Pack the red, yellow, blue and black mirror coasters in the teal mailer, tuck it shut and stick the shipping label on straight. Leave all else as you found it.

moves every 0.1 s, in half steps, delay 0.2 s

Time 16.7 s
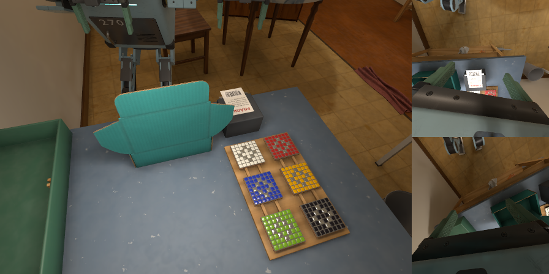C554 R437586404500600500600500498110e364548421 L530591420500600500600500498110e559549490

hold
B501502500
B503506498
B506512496
B509519495
B511524494
B513528492
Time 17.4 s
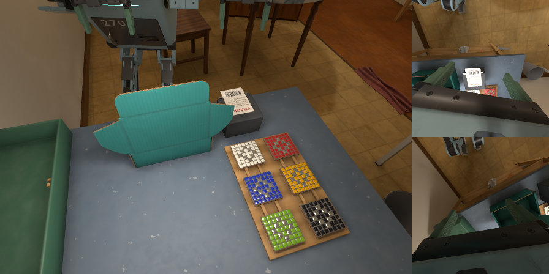C554 R441586402500600500600500497110e368548419 L534591416500600500600500497110e563549487

B515531491
B516533491
B516534490
B516534490
B515533491
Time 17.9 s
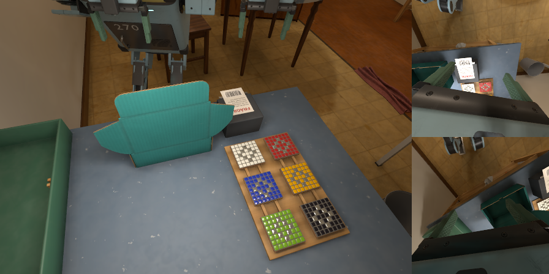C554 R456586391500600500600500493110e382548412 L549591402500600500600500493110e579549473

B514530492
B512526493
B510521494
B508516495
B505510497
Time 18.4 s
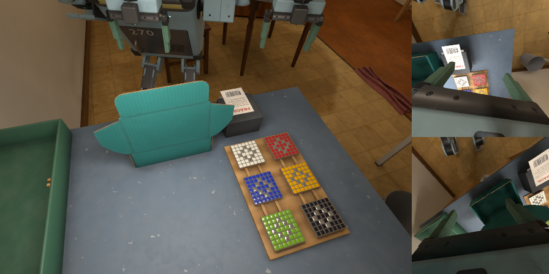C554 R467586383500600500600500490110e395548405 L561591391499600501600501490110e594549461

hold
hold
hold
hold
hold
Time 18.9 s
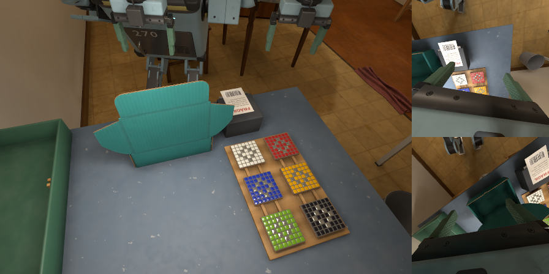C554 R468586382500600500599500490110e397548404 L562591391500600500599500490110e596549459

hold
hold
R488502490502510498492 L512498524498494492500
R478506480502522498479 L527500546494490486495
R472508475502528496500 L537518541486490492500e511526570
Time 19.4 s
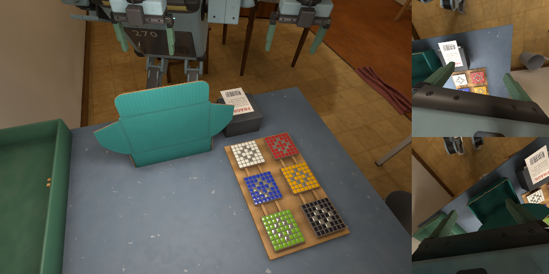C554 R467586381501600501599499484095e396548404 L564591394504600499600496493110e596550460

R470508473504530496488 L544542523480492502495e502516586
R465508469504532496500 L544558493478496510500e503524564
R463508467504534496488 L535570461478500518500e514542528
R465510465504534496500 L521574440482500522500
R465510465504536496488 L513570430486500520500
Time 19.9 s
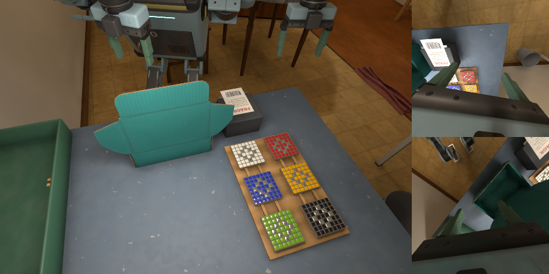C554 R458588374505600503591497458065e388551404 L573603394497598482600502497100e599559477

R461510467504536496500 L505568426488498518500
R461508467504534494488 L497564424490496514500
R463508465504536494500 L489558420494492510500
R463510465504536496495 L481554418500488506500
R465508467504534496500 L475546422502484498500
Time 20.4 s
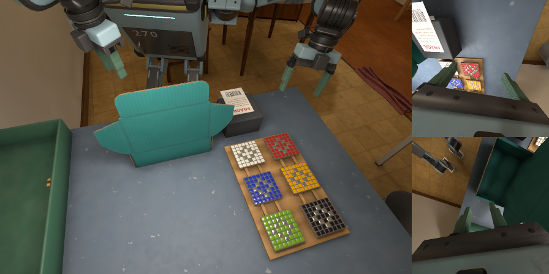C554 R448591364511599505571495430040e380554403 L574621374483595472598518500100e605571463

R467508469504530496500 L473538430504480492500
R467508471504530496500e484502504 L471530437508480488500e476630388
R467508469504532496500 L465522445510478484500
R465508467504534496500 L463510453510478480500
R461510465504536496500 L471506469508482482500
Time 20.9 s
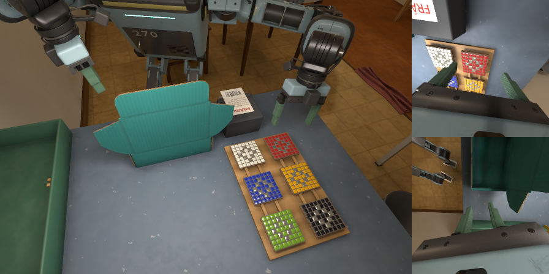C554 R439593355516599504546496411035e375555404 L566631355494597476598510518100e601602434

R465508469502532496500 L484502482506490488500
R474506476502526496500 L494500494
R484504484502518498500 L498500498500498498500
R494500492
R498500498
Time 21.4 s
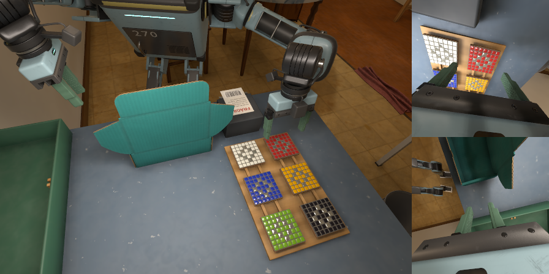C554 R431595347521598502520498402035e372558404 L561632350506598480596500527100e595608422

R500500500
hold
L502510498
L508532494
L512548490
L508552492
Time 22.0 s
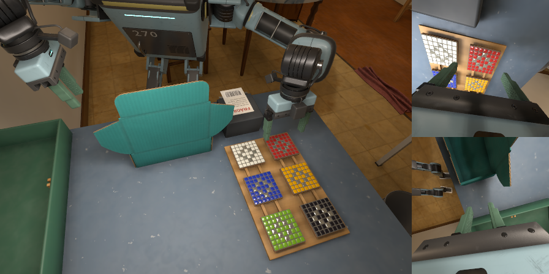C554 R431595347521598502520498402035e372558404 L562635349506598480596500527100e595609423

L504546496
L502534498
L500522500
L500510500
hold
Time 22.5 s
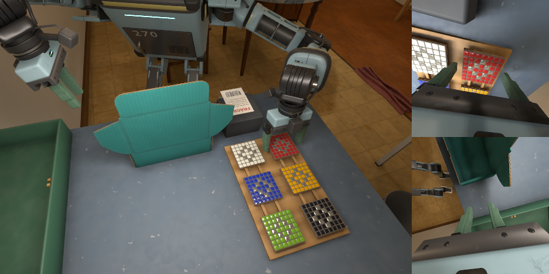C554 R431595347521598502520498402035e372558404 L563646348506598480596500527100e595611425

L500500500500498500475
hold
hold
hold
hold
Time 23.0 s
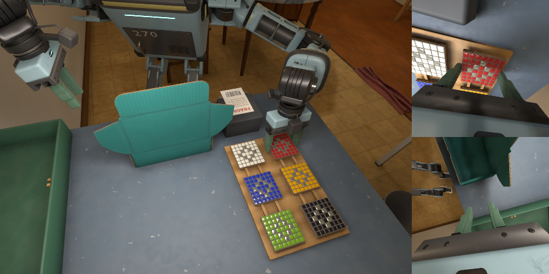C554 R431595347521598502520498402035e372558404 L563646348506598480596500528081e595611425

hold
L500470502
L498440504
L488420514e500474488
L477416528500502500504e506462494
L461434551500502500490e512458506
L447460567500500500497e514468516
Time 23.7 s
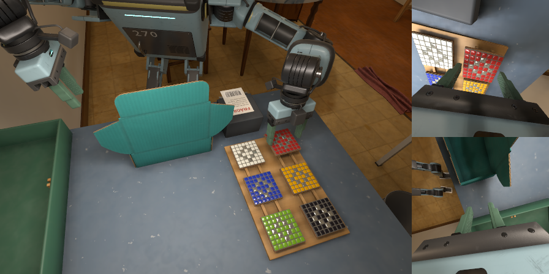C554 R431595347521598502520498402035e372558404 L561633350506598480596500528082e596606423

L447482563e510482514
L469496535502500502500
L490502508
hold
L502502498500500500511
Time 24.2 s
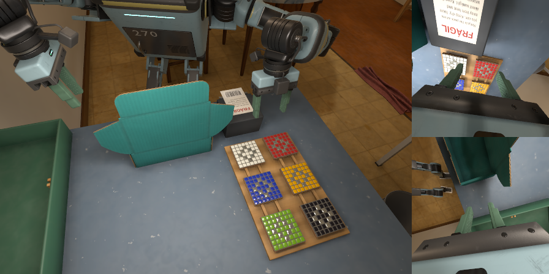C554 R431595347521598502520498402035e372558404 L551625363506598480596500527075e597601425

L514506484
L529514465500498500513
L539522451
L543524445500498500500
L537520453
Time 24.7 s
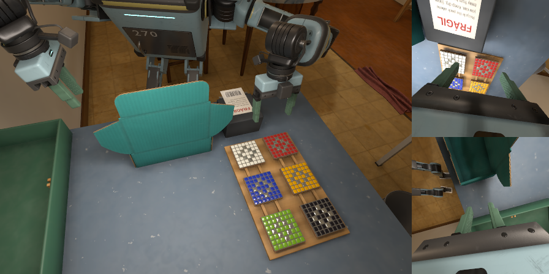C554 R431595347521598502520498402035e372558404 L555627358506598480596500528099e597602425

L527514468
L514506482
hold
L500500500500500500500
hold
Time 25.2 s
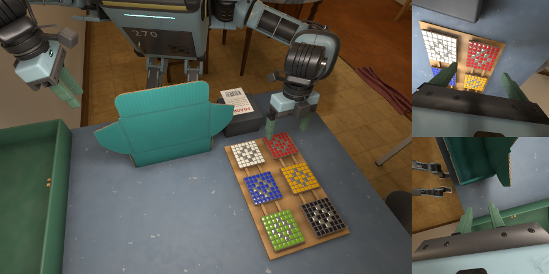C554 R431595347521598502520498402035e372558404 L563631349506598480596500529099e595604422

L500504500
L500526500
L500548500
L500556500
L502552500
L500540500
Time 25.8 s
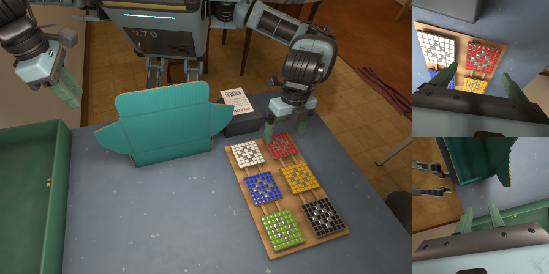C554 R431595347521598502520498402035e372558404 L563638349506598480596500529099e596606424

L500528500
L500514500
hold
hold
L500500500500500500476
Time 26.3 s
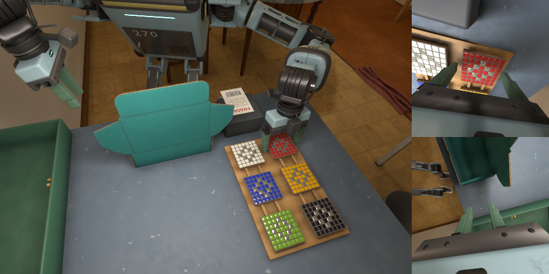C554 R431595347521598502520498402035e372558404 L563646349506598480596500529099e597607426

hold
hold
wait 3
L500500502500500500494
hold
L500500500
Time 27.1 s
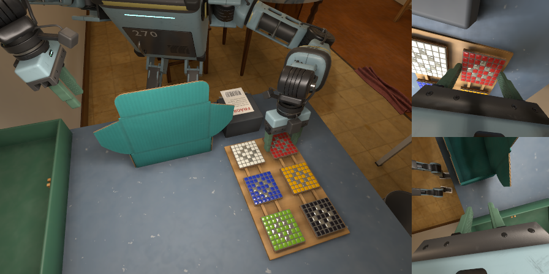C554 R431595347521598502520498402035e372558404 L563646349506598480596500529081e597607426

hold
hold
L500472500
L496440502
L488420514
L479416530e502474494
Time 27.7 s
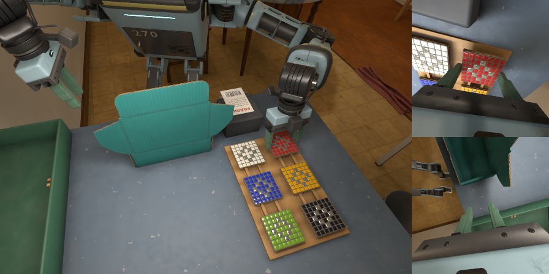C554 R431595347521598502520498402035e372558404 L562640349506598480596500529081e596606425

L463432549
L449458565
L437480571500502500500
L429494567e502488500
L417502551502502502500e490486478
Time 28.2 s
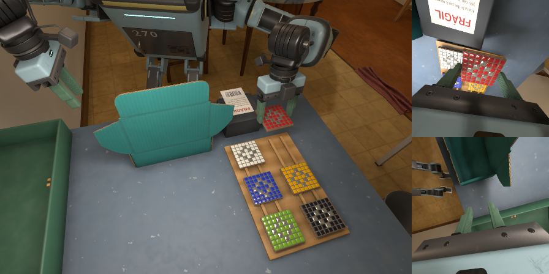C554 R431595347521598502520498402035e372558404 L551625363506598479596500528081e597601425

L407504534502502502500e473486452
L398504514e463484435
L398502496e451476425
L400502484e441470423
L402502478500502500500e435460427
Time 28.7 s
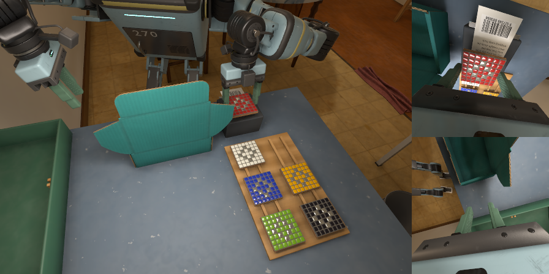C554 R431595347521598502520498402035e372558404 L526625371506598480596500527081e589597412

L402502474e433456433
L401502470e425460437
L403502470e419478441
L403502470e413492446
L403502472e415494454
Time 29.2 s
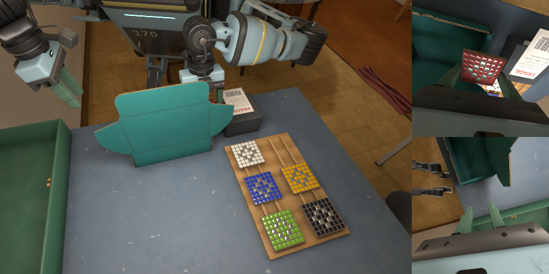C554 R431595347521598502520498402035e372558404 L498626364506598481596499527081e569587393

L408502474
L426502477
L448502485
L474500492
L492500498
